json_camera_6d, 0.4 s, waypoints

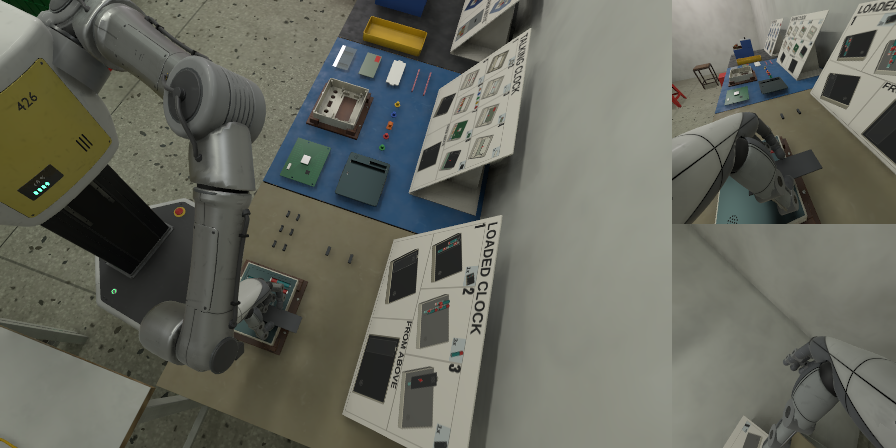R -359 244 292, 97 -5 25, 14 93 -34, 104, tips 9 -10 133, 25 112 135, 7 113 135, -11 113 131. L -125 192 700, 32 58 75, -33 81 -48, 16, tips 16 -28 122, 17 -72 124, 7 -49 68, -12 -47 61. Camera 1585, 7 -41 -91
{"right": {"position": [-0.359, 0.244, 0.292], "rotation": [0.212, -0.364, -0.907, 0.138, 0.930, -0.341], "gripper": 0.104, "thumb": [0.009, -0.010, 0.133], "index": [0.025, 0.112, 0.135], "middle": [0.007, 0.113, 0.135], "ring": [-0.011, 0.113, 0.131]}, "left": {"position": [-0.125, 0.192, 0.700], "rotation": [0.887, 0.091, -0.453, -0.331, 0.810, -0.484], "gripper": 0.016, "thumb": [0.016, -0.028, 0.122], "index": [0.017, -0.072, 0.124], "middle": [0.007, -0.049, 0.068], "ring": [-0.012, -0.047, 0.061]}}

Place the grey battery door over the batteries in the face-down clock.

{"right": {"position": [-0.359, 0.244, 0.292], "rotation": [0.213, -0.366, -0.906, 0.137, 0.929, -0.343], "gripper": 0.104, "thumb": [0.009, -0.010, 0.133], "index": [0.025, 0.112, 0.135], "middle": [0.007, 0.113, 0.135], "ring": [-0.011, 0.113, 0.131]}, "left": {"position": [-0.140, 0.137, 0.723], "rotation": [0.893, -0.426, -0.146, 0.285, 0.786, -0.549], "gripper": 0.000, "thumb": [0.017, -0.035, 0.120], "index": [0.019, -0.066, 0.122], "middle": [0.007, -0.049, 0.068], "ring": [-0.012, -0.046, 0.061]}}
